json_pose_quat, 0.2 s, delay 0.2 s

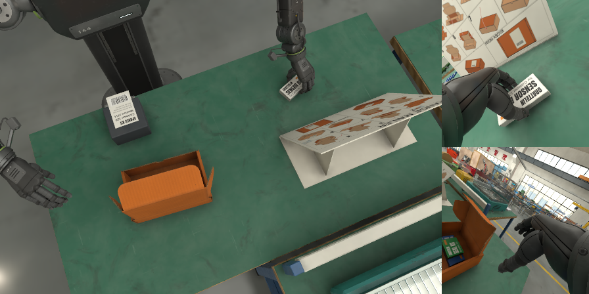R 502 -250 1101, 28 34 -90, 85 34 40, 74, tips 12 -4 105, 18 83 106, 3 83 106, -11 83 103, -23 82 89. L 387 505 818, 3 -8 -100, -95 -31 0, 46, tips 13 -9 104, 18 -68 105, 3 -68 105, -11 -67 102, -23 -64 91. Base. Camera 809 28 1927, -28 13 -95, 41 91 0
{"right": {"position": [0.502, -0.250, 1.101], "rotation": [0.025, 0.529, 0.818, 0.225], "gripper": 0.074, "thumb": [0.012, -0.004, 0.105], "index": [0.018, 0.083, 0.106], "middle": [0.003, 0.083, 0.106], "ring": [-0.011, 0.083, 0.103], "little": [-0.023, 0.082, 0.089]}, "left": {"position": [0.387, 0.505, 0.818], "rotation": [0.023, 0.809, -0.586, 0.034], "gripper": 0.046, "thumb": [0.013, -0.009, 0.104], "index": [0.018, -0.068, 0.105], "middle": [0.003, -0.068, 0.105], "ring": [-0.011, -0.067, 0.102], "little": [-0.023, -0.064, 0.091]}, "base": [0.000, 0.000, 0.000]}

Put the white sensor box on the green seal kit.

{"right": {"middle": [0.003, 0.082, 0.106], "ring": [-0.010, 0.083, 0.103], "little": [-0.023, 0.083, 0.088]}, "left": {"position": [0.387, 0.505, 0.846], "gripper": 0.029, "thumb": [0.013, -0.035, 0.099], "index": [0.017, -0.052, 0.103], "middle": [0.004, -0.058, 0.103], "ring": [-0.011, -0.064, 0.102], "little": [-0.023, -0.061, 0.091]}}
